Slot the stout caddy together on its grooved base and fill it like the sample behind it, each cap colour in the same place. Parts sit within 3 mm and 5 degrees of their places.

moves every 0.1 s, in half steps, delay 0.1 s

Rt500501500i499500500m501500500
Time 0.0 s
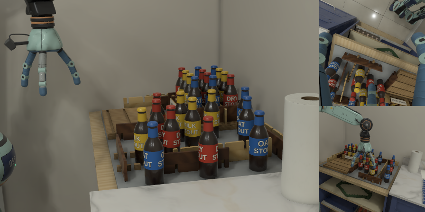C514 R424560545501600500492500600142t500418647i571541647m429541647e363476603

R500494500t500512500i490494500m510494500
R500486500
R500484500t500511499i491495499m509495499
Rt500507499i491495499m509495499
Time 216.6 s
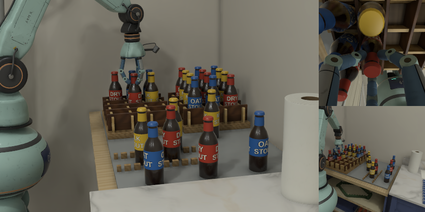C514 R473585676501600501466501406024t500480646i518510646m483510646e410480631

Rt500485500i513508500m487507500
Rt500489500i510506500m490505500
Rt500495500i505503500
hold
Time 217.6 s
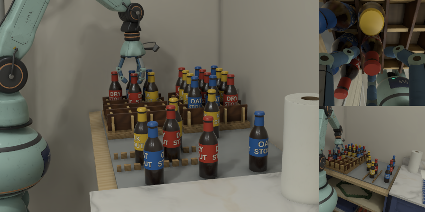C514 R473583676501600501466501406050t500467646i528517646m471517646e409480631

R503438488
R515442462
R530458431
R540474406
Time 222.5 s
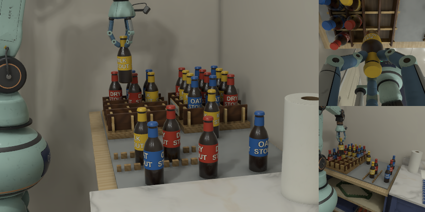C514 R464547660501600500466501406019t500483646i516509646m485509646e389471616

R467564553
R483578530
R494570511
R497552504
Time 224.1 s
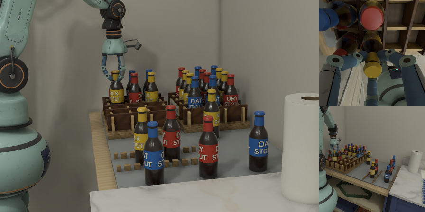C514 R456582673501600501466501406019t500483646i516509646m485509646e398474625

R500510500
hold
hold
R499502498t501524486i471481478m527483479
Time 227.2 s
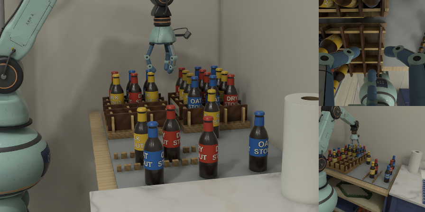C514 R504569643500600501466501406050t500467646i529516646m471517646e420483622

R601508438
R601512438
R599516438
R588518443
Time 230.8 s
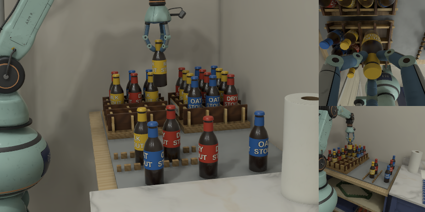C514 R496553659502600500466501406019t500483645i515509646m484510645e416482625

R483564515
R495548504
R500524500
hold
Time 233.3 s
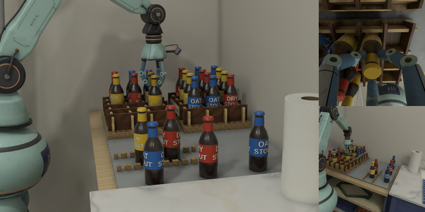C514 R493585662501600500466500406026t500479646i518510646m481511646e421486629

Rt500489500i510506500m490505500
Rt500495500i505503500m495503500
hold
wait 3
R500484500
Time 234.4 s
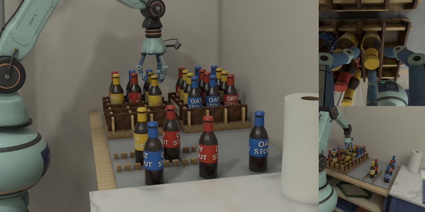C514 R493578662501600500466500406049t500467646i528516646m471517646e419484628

R509446425
R515464398
R516482382
R515496376
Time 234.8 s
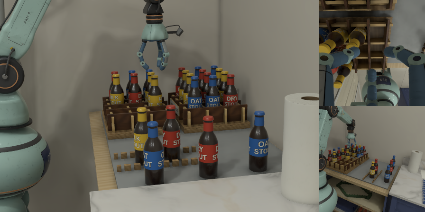C514 R495566647501600500466501406049t500467646i528516646m471517646e415480622

R516506373
R516510373
R517512375
R517514375
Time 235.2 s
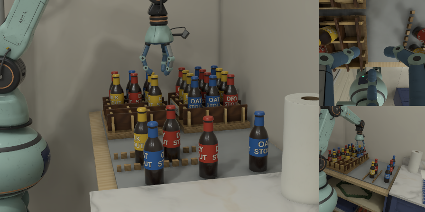C514 R498567620501600501466501406049t500467646i528516646m471517646e415480613

R517514375
R517516375500500500500
R516520378
R514522388
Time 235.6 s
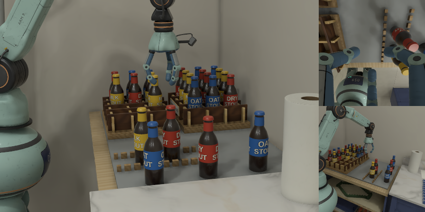C514 R502570593500600501466501406049t500467646i528516646m471517646e420482604

R513526404
R507530435
R504530465
R503518488
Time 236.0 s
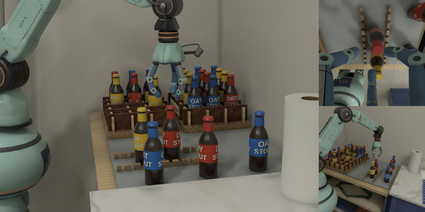C514 R505575572500600501466501406049t500467646i528516646m471517646e426487596

hold
R500500500499500498500
hold
hold
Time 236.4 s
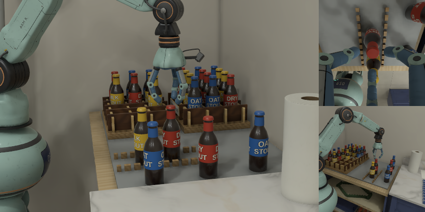C514 R505578570501600500466501406049t500467646i528516646m471517646e427488595

R500530500t500505500i495497500m504497500
R502558499t500511500i490494500m509494500
R502562499i490494500m509494500
R499550498t500511500i490494500m510494500
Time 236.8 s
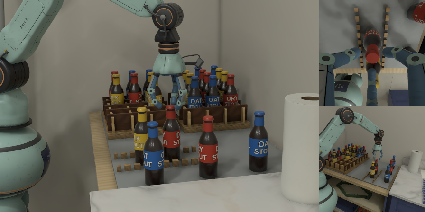C514 R505584570501600500466501406041t500472646i525514646m475515646e428489595

R498528501t500510500i491495500m510494500
Rt500503499i495497498m505497498
Rt500511494i484490490m514492491
Rt500520488i473484480m524486482
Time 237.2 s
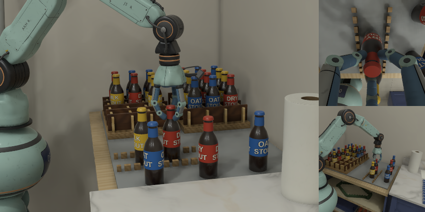C514 R506590570501600500466501406022t500481647i517510647m484510647e430491594

Rt500522487i471483479m527485481
R500498500t500520489i474484482m524487484
R498484501
R496468506
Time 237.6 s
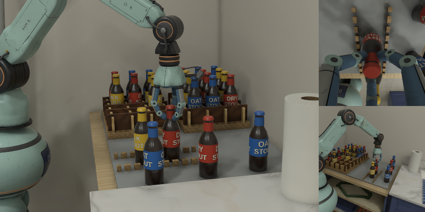C514 R506591570501600500466501406019t500482645i515509646m484509645e430491594

R492456526t500522487i471482478m528485480
R484452551t500525484i468480473m531483476
R475452578t500528482i465479469m533482472
R468452597
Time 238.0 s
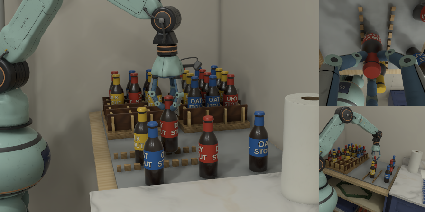C514 R504583576501600500466501406019t500482645i515509645m485509645e426487597

R464456607
R464460612m533481473
R465464609
R464464612
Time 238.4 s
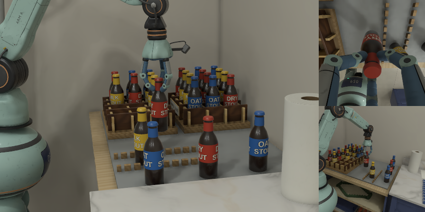C514 R496574598501600500466500406019t500483645i515509645m485509644e415480607

R464466612
R464466612
R464466612
R465468609
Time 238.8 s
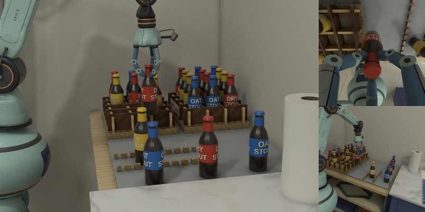C514 R488567623501600500466500406019t500483645i515509645m485509645e405476613

R464474612
R464480612
R468494597
R474506581
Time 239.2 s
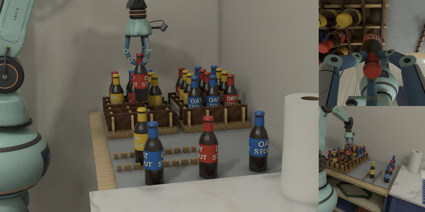C514 R479562647501600500466501406019t500483645i515509645m485509645e400474618

R484520551
R494526525
R499518507
hold
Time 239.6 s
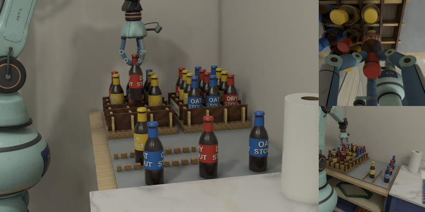C514 R475565659501600500466501406019t500483645i515509645m485509645e401475621

hold
Ri466478469m533482473
R500502500
R502516499
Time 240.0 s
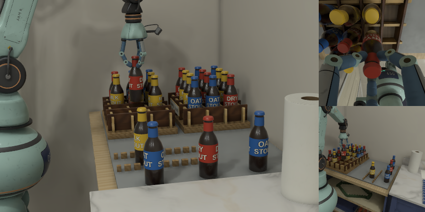C514 R475566659501600501466501406019t500483645i515509645m485509645e402475622

R502534499
R502550499
R500558500
R500554500
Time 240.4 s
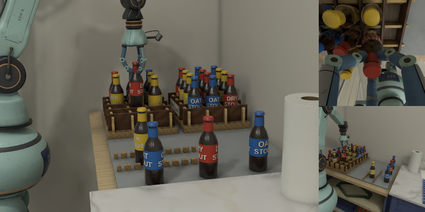C514 R476573659501600501466501406019t500483645i516509645m485509644e404476623

R499542498
R499530498
R500522500
R500510500
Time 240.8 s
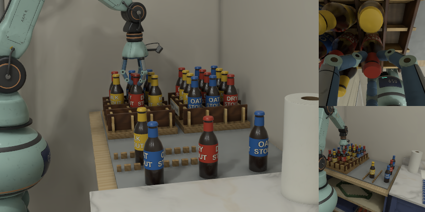C514 R476584659501600501466501406019t500483645i516509645m485509644e408478625

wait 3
R500500500t500521488i472482479m526486482
Rt500508497i489493495m510495496
Rt500499500i501500500m499500500
Rt500497500i503501500m498501500
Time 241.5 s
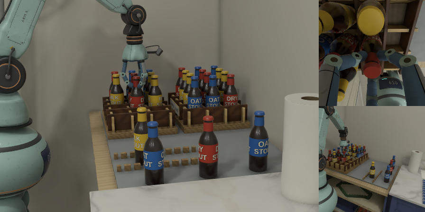C514 R476585659501600501466501406020t500482645i516509646m484509645e409478625

Rt500495500i504502500m496502500
Rt500487500i512507500m489507500
R500500500t500487501m487508501
Rt500491501i508505500
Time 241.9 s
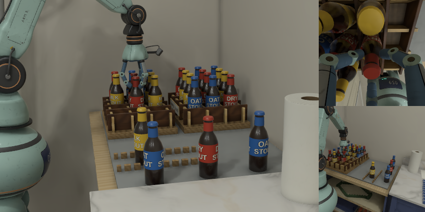C514 R476585659501600501466501406037t500473645i523513646m477513645e409478625

Rt500497501m496502501
hold
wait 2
R500484500
R500464500
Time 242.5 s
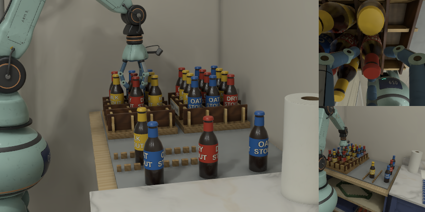C514 R476585659501600501466501406050t500467647i529517646m471517646e409478625

R500442496
R500430487
R504432456
R507446424
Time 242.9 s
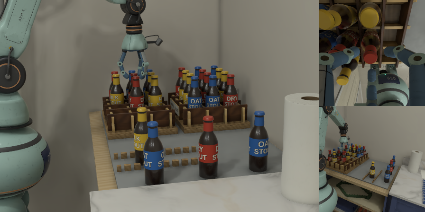C514 R476574657501600501466501406050t500467647i529517646m471517646e404476622

R507466397500500500500
R509484381
R510498374
R512506373
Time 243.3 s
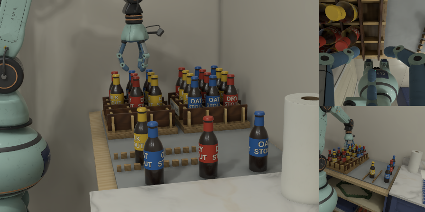C514 R478566637502600502466502406050t500467647i529517646m471517646e398473615

R512510373
R512512373
R510514374
R512516373
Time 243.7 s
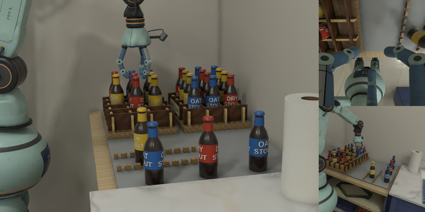C514 R480567609501600502466502406050t500467647i529517646m471517646e399473610

R512518373
R512520373
R511524382
R509528401
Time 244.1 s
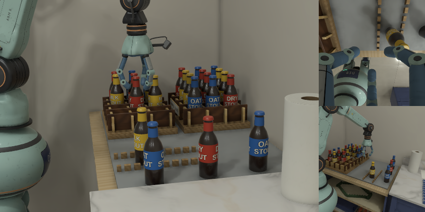C514 R483571582501600502466502406050t500467647i529517646m471517646e405475603

R507532435
R504532465
R502520486
R500508496498500501500
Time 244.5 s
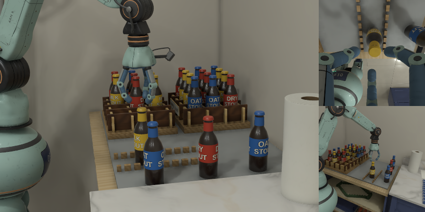C514 R484577566501600501466501406050t500467647i529517646m471517646e411478597

hold
hold
R500530500t500506500i496498500m505497500
R501558497498500501500t500512500i491495500m510494500
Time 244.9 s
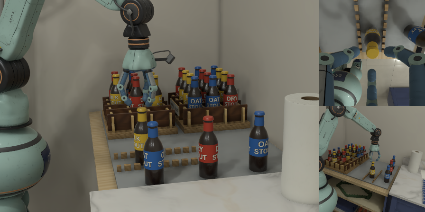C514 R484578566501600500466501406050t500467647i529517646m471517646e412479597

R502562499t500512500i491495501m510494500
R500548500t500512500i491494500m510494500
R498528501t500505500i490494500m510495500
Rt500501500i495497500m504498500
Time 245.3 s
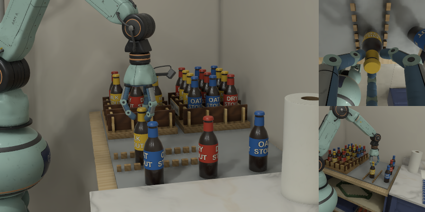C514 R484590565500600500466500406028t500480647i520512647m481511647e416482595

R500502500t500502499i499500499m501499499
Rt500515493i485492491m515492491
Rt500526486i472485480m528484480
R500498500t500532479i464479469m536479469
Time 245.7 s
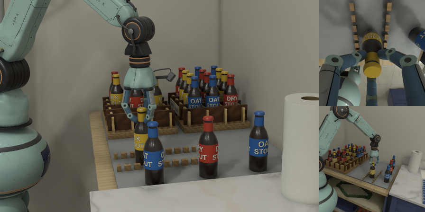C514 R484591565501600500466500406022t500482646i517510646m484509646e417482595

R498482501i464479469m536479468
R494466505i464478469
R474454525
R453448546
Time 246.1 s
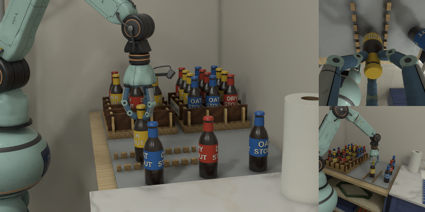C514 R484588566501600500466500406019t500484645i516510645m485509646e415481596

R432448567
R416454581
R412462590
R414464595
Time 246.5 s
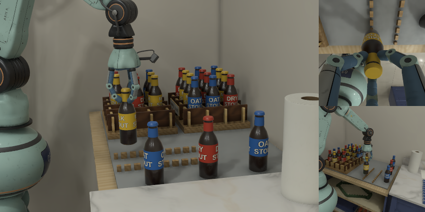C514 R470578579501600499466500406019t500484645i516510645m485509646e398473604

R425464603503500501500
R440464612
R458464619
R476464624
